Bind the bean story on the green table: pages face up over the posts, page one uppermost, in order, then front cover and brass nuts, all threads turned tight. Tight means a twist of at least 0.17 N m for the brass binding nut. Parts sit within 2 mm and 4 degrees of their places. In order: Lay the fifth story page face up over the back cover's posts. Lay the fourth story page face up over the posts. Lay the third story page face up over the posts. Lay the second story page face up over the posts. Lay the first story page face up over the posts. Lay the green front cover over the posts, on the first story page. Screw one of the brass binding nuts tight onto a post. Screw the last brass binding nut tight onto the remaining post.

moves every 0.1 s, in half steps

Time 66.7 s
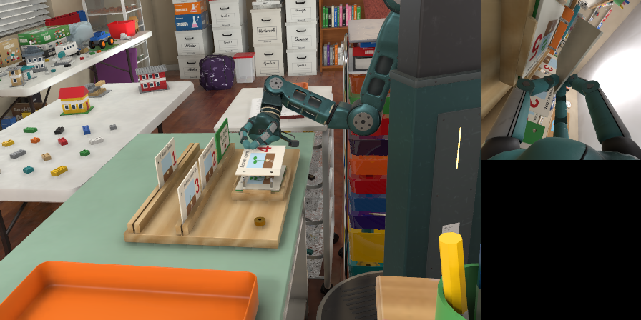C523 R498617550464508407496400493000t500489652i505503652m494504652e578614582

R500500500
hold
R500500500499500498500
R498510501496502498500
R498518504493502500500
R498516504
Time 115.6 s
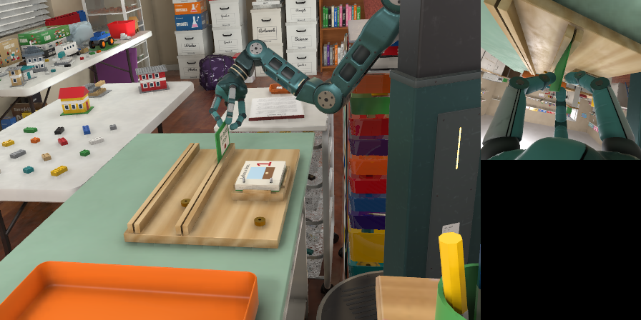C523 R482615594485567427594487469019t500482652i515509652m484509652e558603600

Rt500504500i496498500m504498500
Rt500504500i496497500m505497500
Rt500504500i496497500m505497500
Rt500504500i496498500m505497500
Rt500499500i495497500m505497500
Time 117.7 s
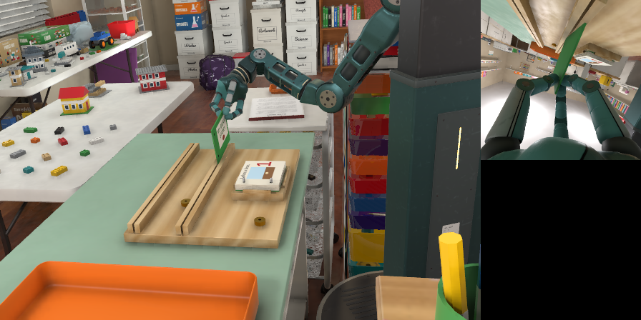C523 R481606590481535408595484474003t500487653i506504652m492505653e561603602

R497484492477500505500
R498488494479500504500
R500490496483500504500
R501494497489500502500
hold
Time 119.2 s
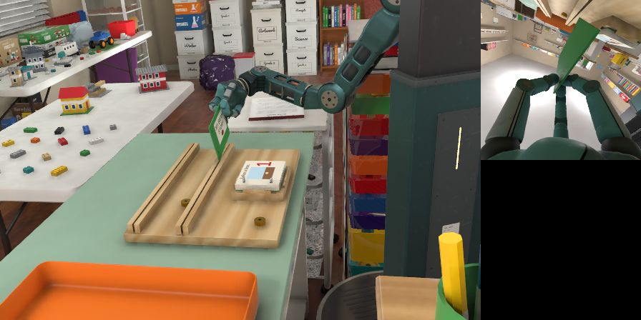C523 R480603589479505402596482478003t500487653i506504652m492505653e562604602

hold
hold
R501476497497500492500t500504498i497498498m504498497
R503450493496502483500t500508496i492496495m509495494
R506440487497504476500t500512494i487493492m515492491
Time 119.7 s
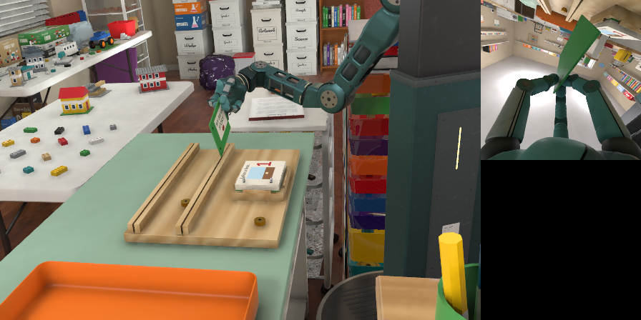C523 R480598588478505402595477478002t500488653i506503652m492504652e562603603

R510446479495506470500t500514493i485491490m517490489
R512458474492508465500
R513472472491508463500
R514482470490508466500
R515488469490506466500
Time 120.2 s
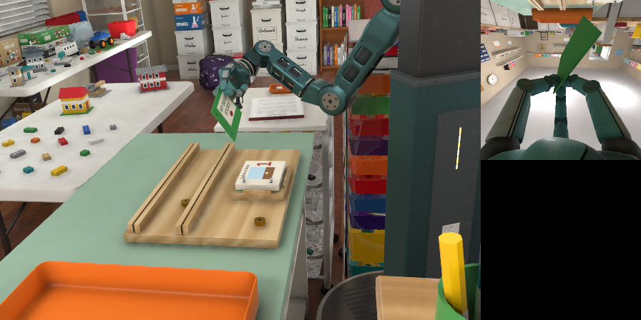C523 R483588582473506404582448474000t500489652i505503651m494504652e562605600

R516496466490506466500
R516502466492506465500
R518506465490506466500
R518510465490508466500
R518516462490508466500
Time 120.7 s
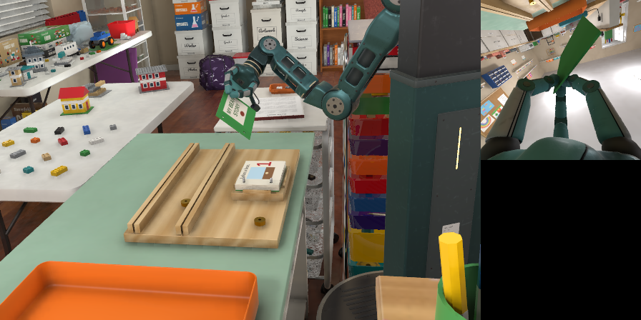C523 R487588573469507405559423475000t500489652i505503651m494504652e564607595

R520520461490508466500
R520524461487508465500
R520528461487506465500
R520534461488506467500
R518540462488508467500
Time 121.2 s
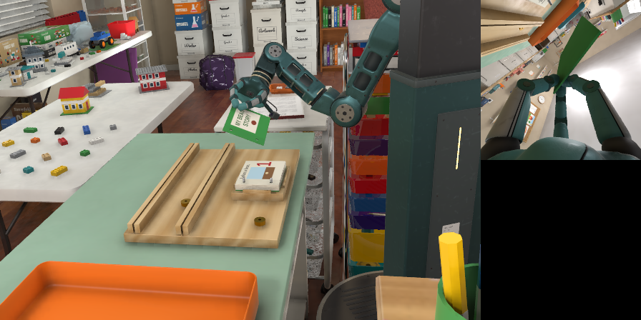C523 R492595562464507407531407481000t500489652i505503651m494504652e569611589

R519546459487508468500
R520552461487508468500
R518562462487506468500
R514570467488506470500
R508564476491504479500
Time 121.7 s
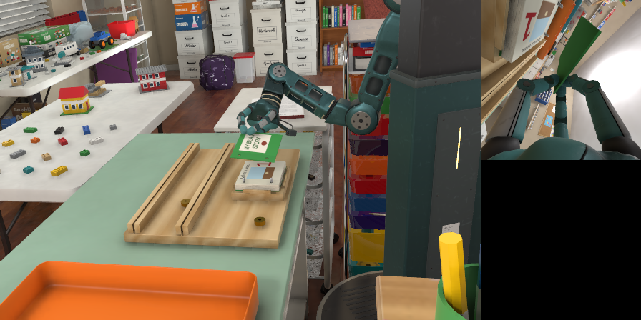C523 R497611552460507409502400492000t500489652i505503651m494504652e578614583

R505552485495502489500
R503530493
hold
hold
hold
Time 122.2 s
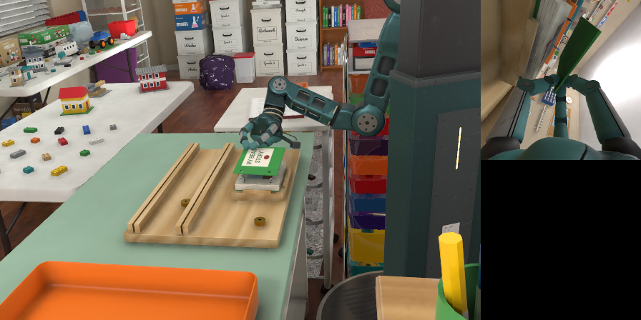C523 R498618550459507409496400494000t500489652i505503651m494504652e580615581

hold
R500500500500502500500
R498498501
hold
hold
hold
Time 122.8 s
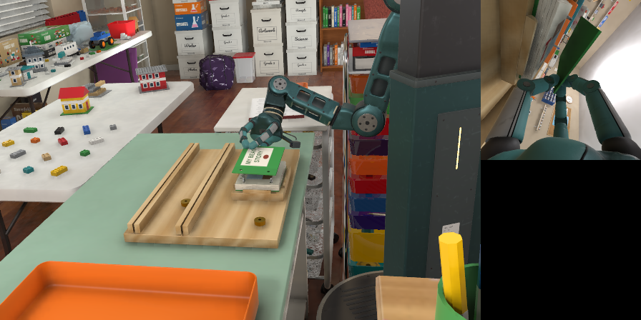C523 R497618550459507409496400494000t500489652i505503651m494504652e580615581

R501504502501498497500
R501508502501496494500
R501510502501496494500
R500508500502496496500
R500504500503498498500
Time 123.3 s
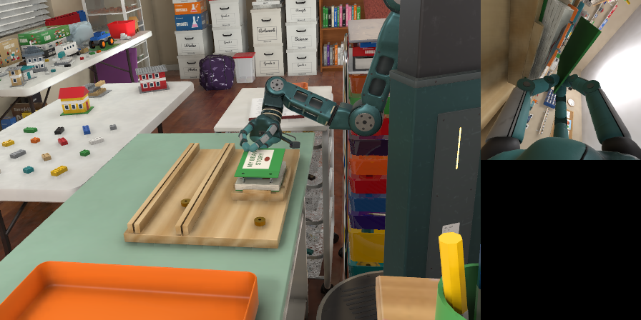C523 R497619551462510408493401492000t500489652i505503651m494504652e579615582

R500500500506500498500
R502500499506500498500
R501502497
R499500498504500500500
R499500498506500498500
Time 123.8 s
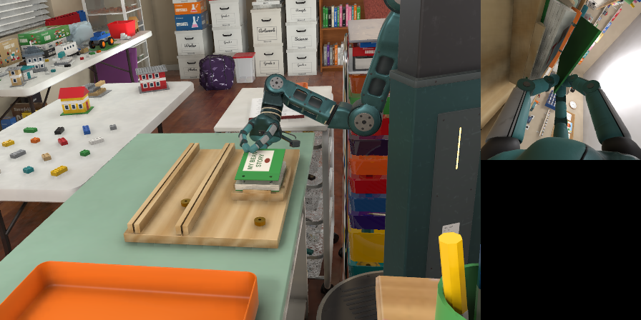C523 R497620550462515409492401487000t500489652i505503651m494504652e578615582

R499500498508500497500
R499500498506500498500
R500500500506500498500
R502500499504500500500
hold
